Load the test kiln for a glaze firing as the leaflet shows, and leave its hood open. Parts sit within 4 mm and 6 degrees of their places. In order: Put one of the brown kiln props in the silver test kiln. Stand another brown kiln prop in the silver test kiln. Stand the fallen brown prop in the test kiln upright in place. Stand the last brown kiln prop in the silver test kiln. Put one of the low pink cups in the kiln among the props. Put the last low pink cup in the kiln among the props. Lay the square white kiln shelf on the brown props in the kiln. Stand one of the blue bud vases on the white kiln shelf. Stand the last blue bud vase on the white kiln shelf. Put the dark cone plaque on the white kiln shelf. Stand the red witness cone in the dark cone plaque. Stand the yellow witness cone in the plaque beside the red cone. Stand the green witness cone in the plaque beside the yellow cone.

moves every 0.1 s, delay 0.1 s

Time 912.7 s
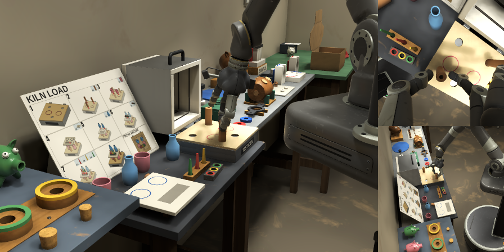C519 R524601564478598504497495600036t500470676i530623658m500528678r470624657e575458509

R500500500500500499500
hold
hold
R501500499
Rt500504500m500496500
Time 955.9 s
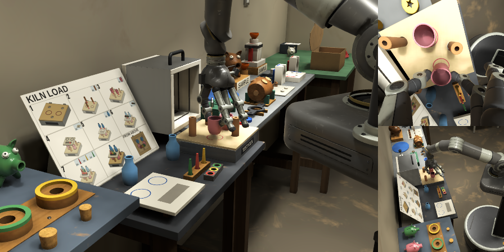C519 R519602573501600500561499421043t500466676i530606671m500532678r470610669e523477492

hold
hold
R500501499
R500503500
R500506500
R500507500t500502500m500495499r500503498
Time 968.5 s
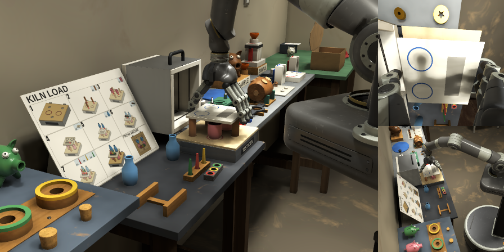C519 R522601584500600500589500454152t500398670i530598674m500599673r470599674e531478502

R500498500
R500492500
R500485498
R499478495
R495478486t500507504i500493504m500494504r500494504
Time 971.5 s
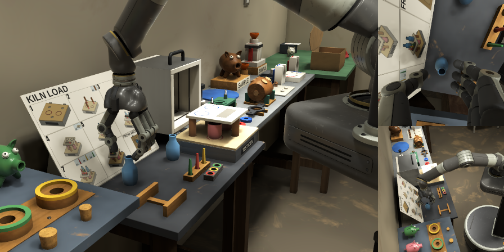C519 R455604515500600500595500470057t500457676i530537678m500537678r470537678e508477455

hold
R501504499
R501509499
R501517499
R501523500
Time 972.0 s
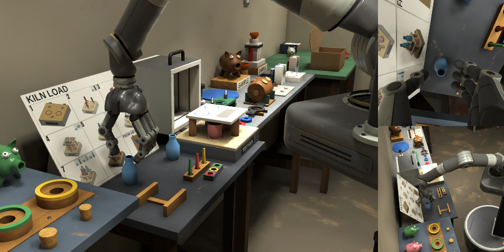C519 R456606515500600500595500469056t500458676i530538678m500538678r470539678e507477455

R501524500
R500521500
R500516500
R500510500t500504500i500496500m500495500r500496500
R500505500t500505500i500495500r500495500
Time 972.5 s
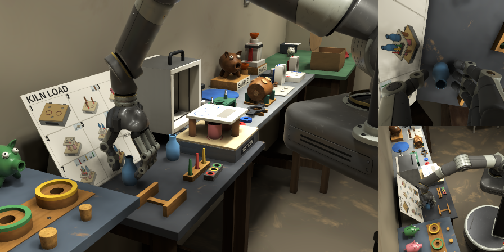C519 R456618515500600500595500469056t500459676i530538678m500538678r470538678e504484457

R500502500t500505500i500495500m500495500r500495500
Rt500505500i500495500m500495500r500495500
Rt500506500i500496500r500495500
Rt500503500i500499500m500499500r500499500
Rt500506499i500497500m500497500r500497500
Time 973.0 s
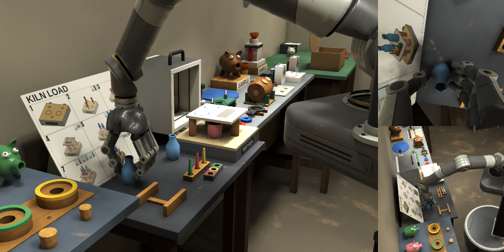C519 R456619515500600500595500470042t500466676i530531678m500531678r470531678e504485457

Rt500501500i500499500m500499500r500499500
Rt500504499i500498500m500497500r500498500
Rt500504499m500497499r500498500
Rt500505499i500498500m500496499
Rt500505499r500498500
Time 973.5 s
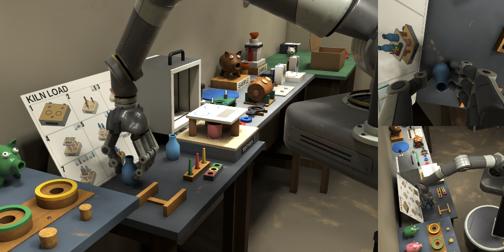C519 R456619515500600500595500470039t500468676i530529678m500531678r470529678e504485457

Ri500498500m500495499
Rr500498500
R500499500m500494499
R500494500500499500500
R503488502
R513482507500497500500
R524478513500494499500m500495499
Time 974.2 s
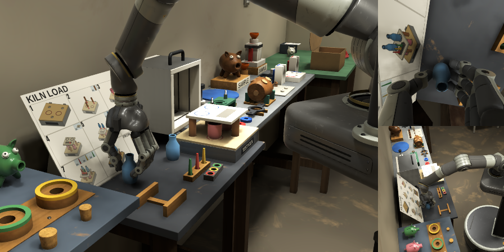C519 R456616515500600500596500470038t500469676i530527678m500531679r470526678e504483457

R532476520500492500500
R537477524500491500500
R539478526500490499500t500503500
R537478527500490499500
R535479529500491500500r500501500
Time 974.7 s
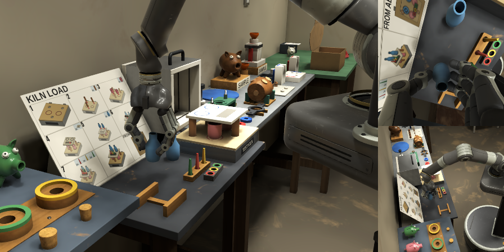C519 R476603527500600500599500488038t500469676i530527678m500531679r470526678e517467465

R535479532500491500500t500503499m500496499
R533480534500491499500t500502499i500501500
R530480536500491499500
R527480538499491499500t500501500r500501500
R525480540500491500500t500502500m500495499
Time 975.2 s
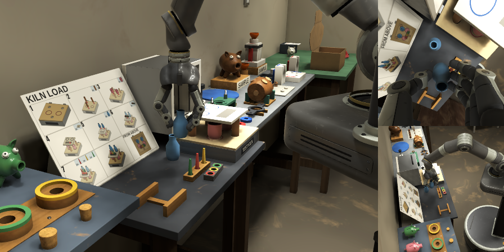C519 R492593544500600501600500504039t500469676i530528678m500531679r470527678e525462474

R523482542500491500500t500504499i500499500r500499500
R520483543500491500500
R516485545500491500500
R513487545500491500500
R510493539500492500500t500503499
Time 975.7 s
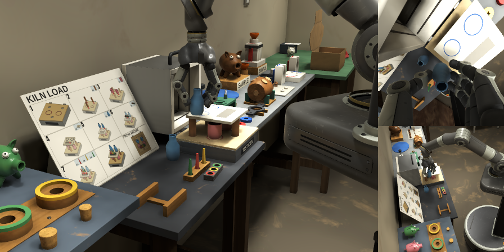C519 R504583567500600500598500522038t500469676i530527678m500530679r470527678e533463488

R507500530501494500500r500501500
R504506516501497500500m500496499
R501508504t500502500
R499507499
R499504499t500503500m500495499
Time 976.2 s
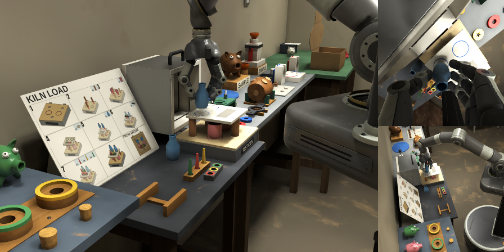C519 R508583580500600500595500530038t500469676i530527678m500531679r470527678e535469497

hold
Rt500503499
Ri500501500m500496499
Rt500502499
hold
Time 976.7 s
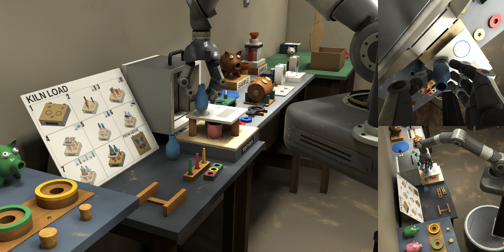C519 R507584580500600500595500530039t500469676i530527678m500531679r470527678e534469497

R501501500
R501503500t500503499m500495499
R501506500t500504499i500499500r500499500
R501507500t500503499m500496499
R501506500t500501500i500499500m500499500r500499500
R501504500t500499500i500501500m500501500r500501500
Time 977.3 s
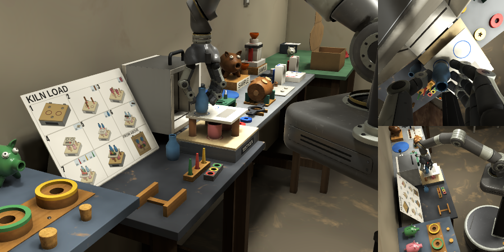C519 R508587580500600500595500530038t500469676i530527678m500530679r470527678e534470498

R500503500t500497500i500503500m500502500r500503500
Rt500496500i500505500m500503500r500505500
Rt500495500i500506500m500504500r500506500
Rt500493500i500509500m500507500r500509500
Rm500505499r500508500
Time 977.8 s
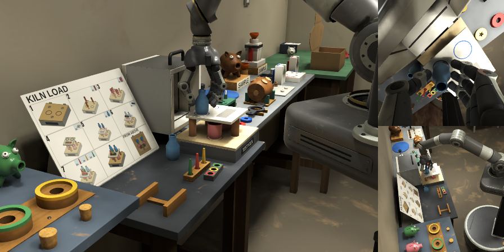C519 R508588580500600500595500530045t500465676i530531678m500534679r470531678e534471498

hold
hold
R500494500
R500486500
R500474500
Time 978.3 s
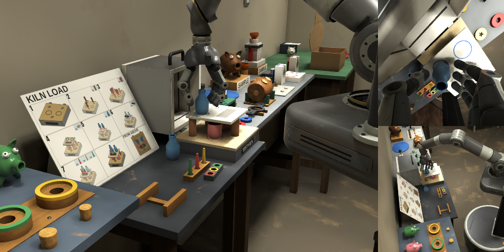C519 R508586580500600500595500530055t500460676i530538678m500539678r470539678e534469497

R501467498
R502472492500503500500
R503484485499507500500
R503501475499512501500
R500516467499515502500
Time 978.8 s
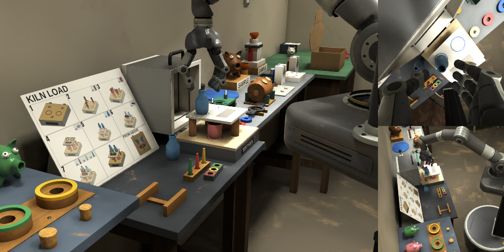C519 R509574577500600500597500525056t500460676i530538678m500539678r470539678e537463492

R492524467500517502500
R483527472500517501500
R474528478500517501500
R469528484500518502500
R467526489500518502500
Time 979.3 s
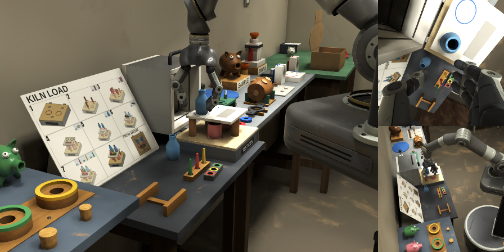C519 R502586561497600501600503494056t500460676i530538678m500539678r470539678e531462483

R467525493500516502500
R471524496500514502500
R479522497501512501500
R489516499501507501500
R496511499500503501500
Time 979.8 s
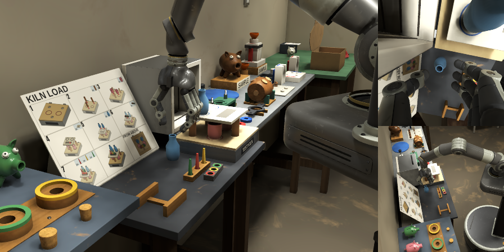C519 R485600557495600502593506464056t500460676i530538678m500539678r470539678e519473481

R499506500
R500504500
hold
hold
hold
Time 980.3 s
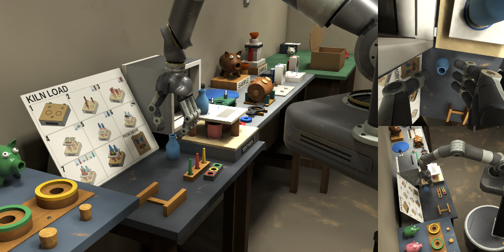C519 R484604557494600502592507462056t500460676i530538678m500539678r470539678e518476482

R500503501501500500500
R500509501
R501517501
R501523501
R500524501e498512510
R500522500
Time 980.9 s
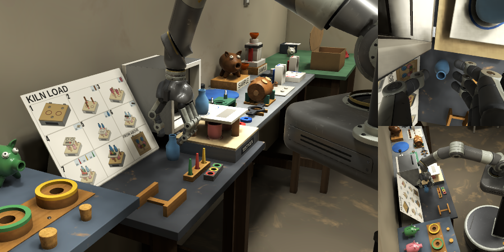C519 R484611557494600503592507462056t500460676i530538678m500539678r470539678e516480484

R501516500
R500510500t500504500i500496500m500496500r500496500
R500505500t500505500i500495500m500495500r500495500
Rt500505500r500495500
Rt500505500i500495500m500495500r500495500
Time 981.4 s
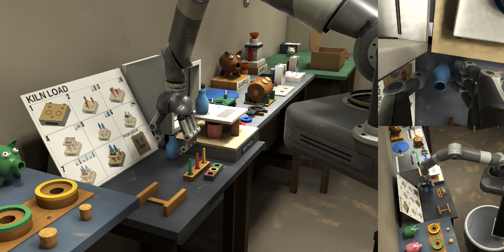C519 R484619558494600503592507462049t500463676i530535678m500535678r470535678e515484487

R500500500t500505500i500495500m500495500r500495500
Rt500505500i500495500m500495500r500495500
Rt500502500i500499500m500499500r500499500
Rt500504499i500499500m500499500r500499500
Rt500505499m500498500
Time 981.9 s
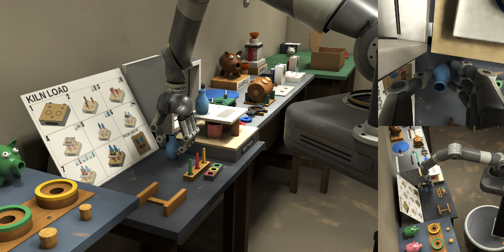C519 R484619558494600503592507462040t500467676i530530678m500531678r470530678e515484487

Ri500498499m500496499r500498499
Rt500505499
Ri500498500m500495499r500498500
hold
R500499500r500499500
R500494500i500499500r500499500
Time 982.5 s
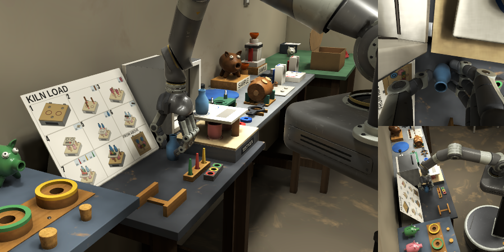C519 R484619558494600503592507462039t500470676i530528678m500531678r470528678e515484487

R501486500500499500500m500494499r500499500
R504474500500496500500
R508464500500493500500
R517458500500490500500
R525457500499489500500
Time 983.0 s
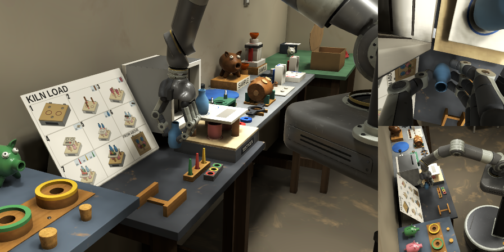C519 R487606558493600503595507470038t500470676i530527678m500531678r470527678e519476485

R533460502499490500500m500495499
R538465503499490500500t500503499
R540469505500489500500
R542471508500489499500
R543474512499490499500m500494499
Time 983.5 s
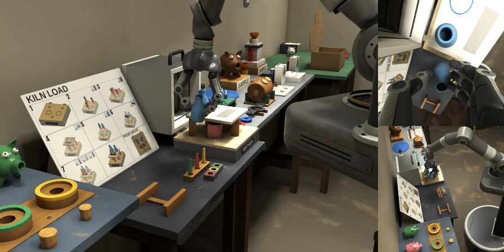C519 R507586559492600502599508490038t500470676i530527678m500532678r470527678e534459483

R541477518499490500500
R535480528499489500500
R526483537500489499500
R511491545500490499500
R497497548500490500500
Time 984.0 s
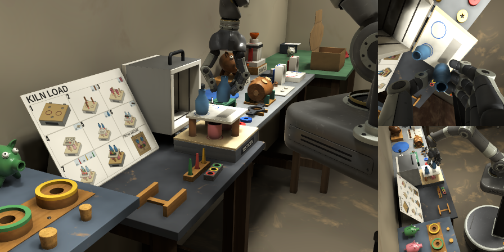C519 R525574577493600499599507512038t500470676i530527678m500531679r470527678e546457493

R487504548500490500500
R482510545500490500500
R483517534500491500500
R487520522501493500500
R493517510501496501500
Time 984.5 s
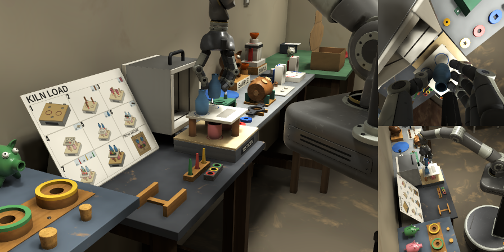C519 R518580597494600497596507528038t500470676i530527678m500531679r470527678e544473508

R497512503
R500507500
R500503499
hold
R500500500
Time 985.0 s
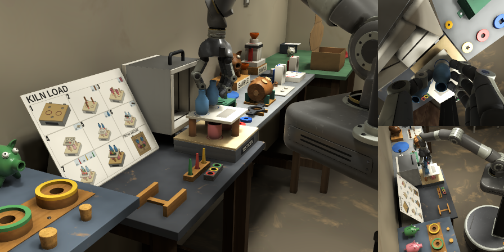C519 R517585598493600497595507531038t500470676i530527678m500531679r470527678e543478511

hold
hold
R500500499501500499500
R499502499501500498500
R498504499501500497500
R498505500502500497500t500502500m500496499
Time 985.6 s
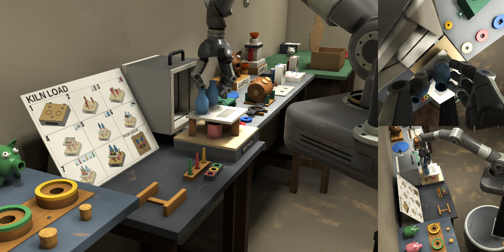C519 R517585598494600498595506531038t500470676i530527678m500531679r470527678e542478511

R499505499t500501500m500498500
R500505499t500499500i500501500m500501500r500501500
R501504500t500498500i500503500m500502500r500503500
Rt500496500i500504500m500503500r500504500
Rt500495500i500505500m500504500r500505500
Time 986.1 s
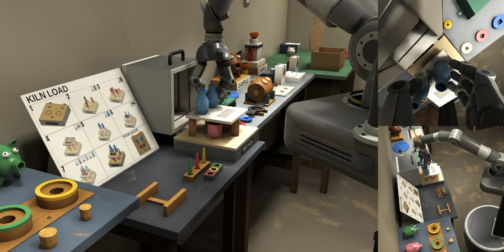C519 R517588598497600500595503531042t500468676i530529678m500533679r470528678e540479510

R500500500t500492499i500509500m500506499r500509500
Rt500494499
Rt500495500m500503499
R500499500m500501500
R501494500r500501500
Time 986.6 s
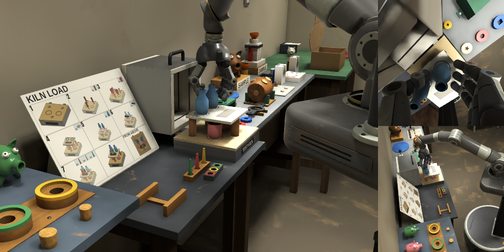C519 R516588598497600500595503531055t500461675i530538678m500539678r470537678e540479510

R501486500
R500475499
R499466499
R499466495500498499500
R499473487499495499500t500496500i500505500m500504500r500505500
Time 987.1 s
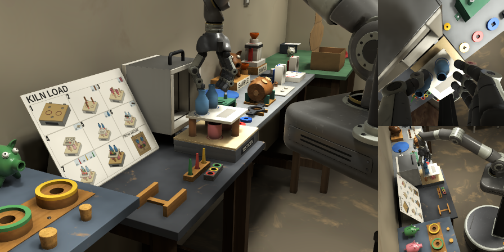C519 R517576598497600501595502531056t500459676i530538678m500539678r470538678e542472507

R499485471499491499500t500487500i500513500m500512500r500513500
R499496458500489500500t500479500i500521500m500520500r500521500
R499505451500488500500t500479500i500520500m500520500r500520500
R499511450499487499500
R499517451499487499500
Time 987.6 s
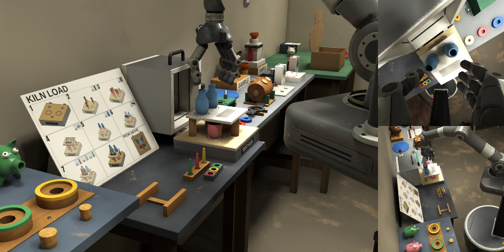C519 R516571581497600500589502546090t500443676i530557678m500556678r470556678e544460495

R499520452500487499500
R500522453500487499500
R500524455499487499500
R499528457499487499500
R499531459500488499500
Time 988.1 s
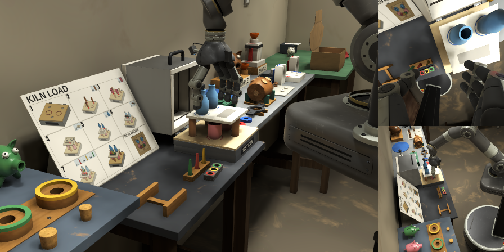C519 R516583554499600500574501567103t500436676i530562678m500562678r470562678e545451484

R499534461500488500500
R500537464500487500500
R500541470500487499500
R499542475500488500500
R500539483500489500500
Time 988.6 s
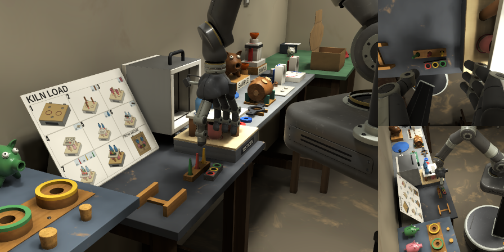C519 R515603534500600500555500583104t500435676i530562678m500562678r470562678e541453483

R501533491500491500500
R500523497500495500500
R500514499
R500507500
R500503500
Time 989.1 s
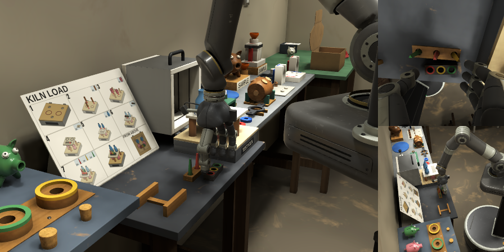C519 R515619529501600500543500590104t500435676i530562678m500562678r470562678e536461489

hold
hold
hold
R501505501500499501500
R501509502
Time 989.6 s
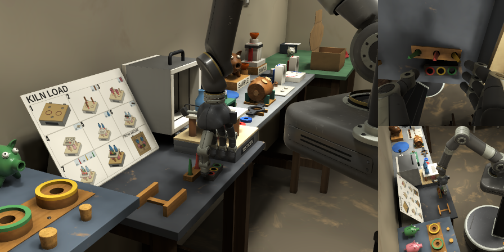C519 R515620529500600500543500590104t500435676i530562678m500562678r470562678e536463491

R501511502
R500510501
R501507500
R501504500t500506500i500495500m500496500r500495500
R501502501t500507500m500495500
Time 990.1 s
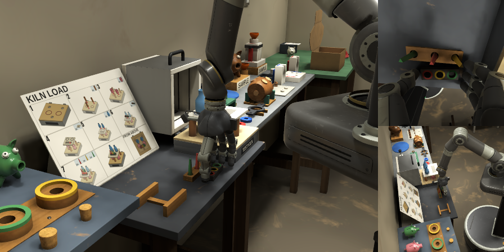C519 R515625529500600500543500590104t500435676i530562678m500562678r470562678e535466493

R501500502t500506500i500494500r500494500
R501500503t500498500i500494500m500495500r500495500
R501500502m500495500r500496500
R501500501t500501500i500499500m500499500r500498500
Rt500507500i500497500m500497500r500497500
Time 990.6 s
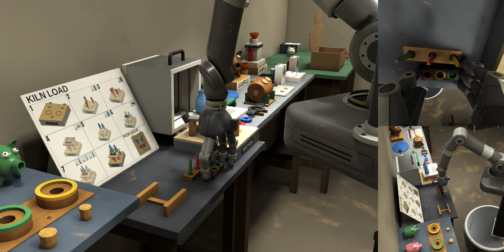C519 R516625530500600500543500590094t500438676i530554678m500555678r470555678e535466494

Rt500504500i500499500m500499500r500499500
Ri500498500r500499500
Rt500503500i500498500m500497500r500498500
Rt500505500i500497500m500496500r500497500
R500498500
R500493500t500506500i500497500m500494500r500496500
R500486500t500504500m500495500
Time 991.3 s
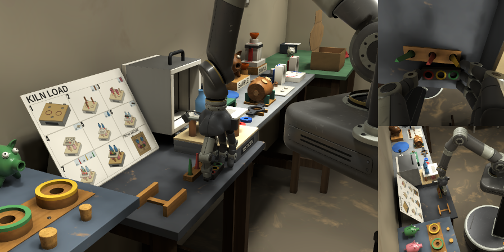C519 R516625530500600500543500590089t500443676i530551678m500555678r470551678e535466494

R501473502t500503500r500499500
R502461504500501500500t500502500m500496500
R502453510500502500500t500501500i500501500r500501500
R503452516500502500500
R506455525500502500500t500501500r500501500
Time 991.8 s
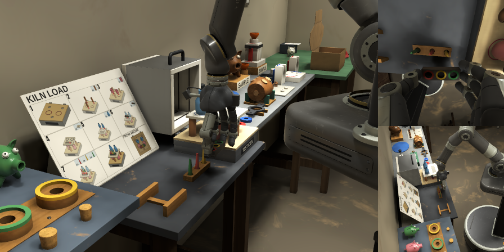C519 R517603534499600501544500590089t500443676i530550678m500555678r470549678e543453484

R508459532t500501500m500497500r500501500
R510465538499502499500
R511472543
R511481547500502500500r500501500
R512487550500502500500
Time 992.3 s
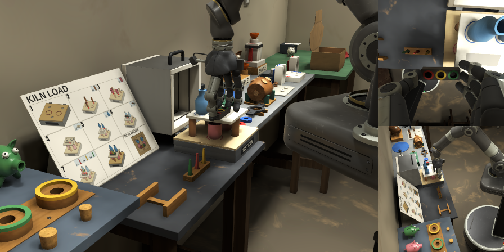C519 R522586553500600500547500588089t500442676i530550678m500555678r470550678e549450485

R513494551t500501500
R512501549500502500500
R510508542
R507513531501501500500
R504514516
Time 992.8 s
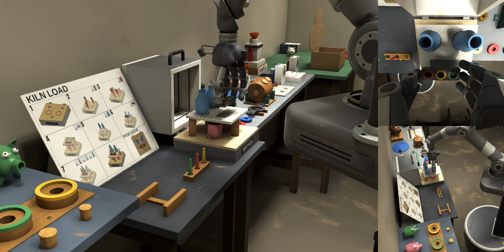C519 R528586579500600499550501587089t500442676i530550678m500555678r470550678e550460500

R501512504
R499507500
R500504499
hold
R500500500
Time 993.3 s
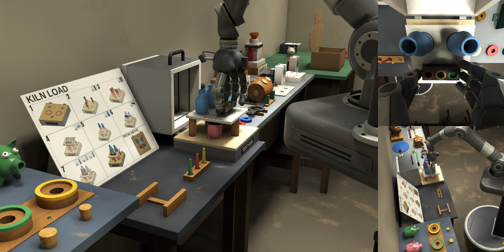C519 R529591581500600500550500587089t500442676i530550678m500555678r470550678e549464504

hold
hold
R500502500
R500503500
R500505500500499500500
R500506500m500498500
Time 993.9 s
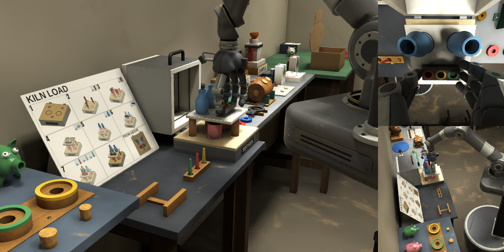C519 R529592581500600500550500587089t500442676i530550678m500555678r470550678e549464504

R500506500t500501500m500499500
R500504500t500499500i500501500m500501500r500501500
R500502500t500497500i500503500m500502500r500503500
Rt500496500i500504500m500504500r500504500
Rt500495500i500505500m500505500r500505500
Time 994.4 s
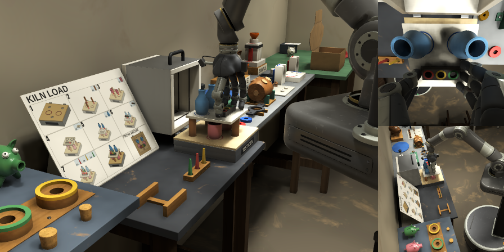C519 R529594581500600500549500587093t500440676i530552678m500557678r470553678e549466505

Rt500494500i500511500m500506500r500510500
Rt500496500i500509500m500504500
hold
hold
R500496499
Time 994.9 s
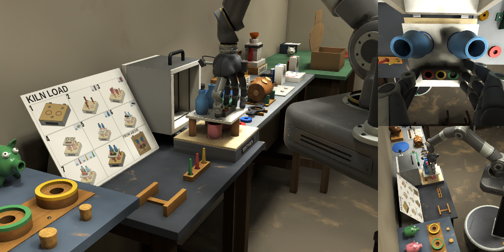C519 R529594581500600500549500587103t500436676i530562678m500562678r470562678e549466505

R500492499
R500491500
R501492500
R500495500
R500498500
